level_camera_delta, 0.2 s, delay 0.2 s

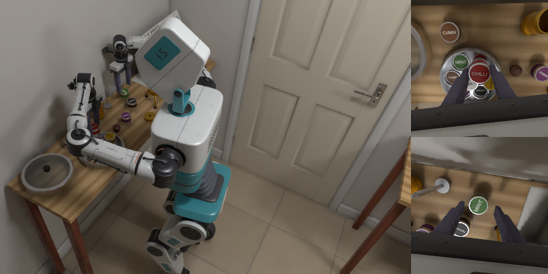R -320 1228 1513, 0 100 0, 47 0 89, 70. L -401 1196 1175, 0 100 0, 35 0 94, 49. Base. Camera 1305, 6 72 69, 100 -9 0

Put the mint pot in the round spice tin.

R499516497500500500500 L501517500500499499493 B500500500
